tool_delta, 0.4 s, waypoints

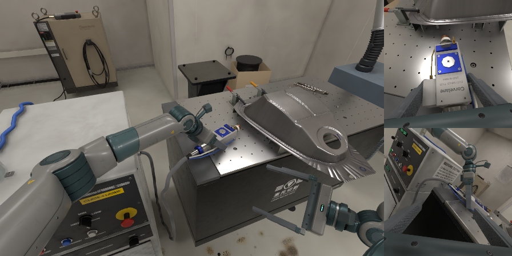R 226 522 337, -80 21 57, 43 -47 77, 128. L 99 557 594, 52 75 41, 62 0 -78, 98. Camera 579, 0 63 77, 100 0 0

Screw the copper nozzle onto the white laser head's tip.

R500500500 L520482515525501473490
